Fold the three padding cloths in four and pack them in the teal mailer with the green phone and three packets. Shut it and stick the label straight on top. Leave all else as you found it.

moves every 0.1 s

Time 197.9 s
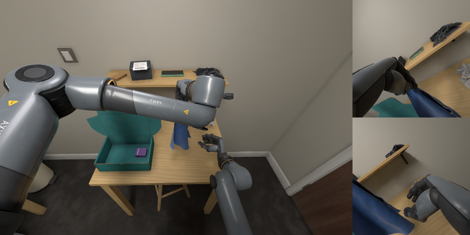C542 R532630348424531558561500580023t517527624i525566625m506567625r486567621e554626212 L509581361481592533525537410000t512449621i523456622m506443629r487453621e434538307 E500542

hold
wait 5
R495502505e501501504
R490505509e501502509
R488507511e501503511
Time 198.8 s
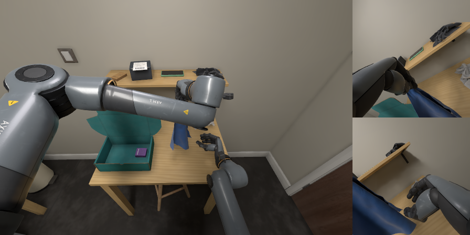C542 R529632351424531558561500580023t517527624i525566625m506567625r486567621e554627214 L509581361481592533525537411000t512449621i523456622m506443629r487453621e433538307 E500542

R488508511e499503511
R489507511e495502511
R489506510e491501510
R490504509e492501509
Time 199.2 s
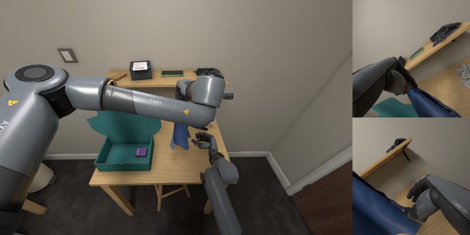C542 R524635355424531558561500580023t517527624i525566625m506567625r486567621e552628219 L509581361481592533525537411000t512449621i523456622m506443629r487453621e434538307 E500542

R491502508e495501508
R491501507e496501508
R491501507e496501507
R491501507e497501507
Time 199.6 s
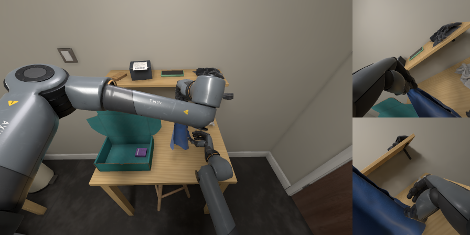C542 R520635358424531558561500580023t517527624i525566625m506567625r486567621e550628223 L509581361481592533525537410000t512449621i523456622m506443629r487453621e434538307 E500542

R491501507e497500507
R491500506e496500507
R492501506e496500506
R495500504e498501504
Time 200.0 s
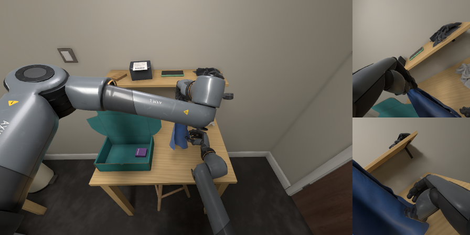C542 R517636361424531558561500580023t517527624i525566625m506567625r486567621e549628226 L509581361481592533525537411000t512449621i523456622m506443629r487453621e434538307 E500542

Re500500501
hold
hold
hold
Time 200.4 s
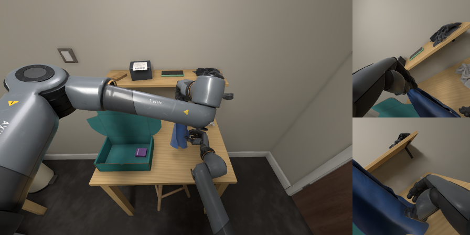C542 R517636361424531558561500579023t517527624i525566625m506567625r486567621e548628226 L509581361481592533525537411000t512449621i523456622m506443629r487453621e434538307 E500542

R500501500t500504500i500495500m500495500r500495500
R499501500t500505500i499494500m500494500e502501501
R498500501t500505500m500494500r500495500e504501501
R498500501t500502499i500498499m500499499r501494500e504501502
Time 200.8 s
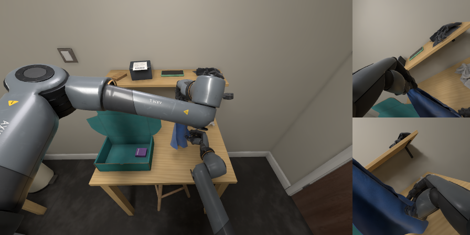C542 R516636362424531558561500579013t517532624i525561625m506561625r486562621e549628227 L509581361481592533525537410000t512449621i523456622m506443629r487453621e434538307 E500542

Rt501507498i500495498m500497498r501493500e502500501
Rt501500500i500499500m500499500r500498500
Rt500503500i500498500m500498500r500496500
Rt501509498i500495499m500497500
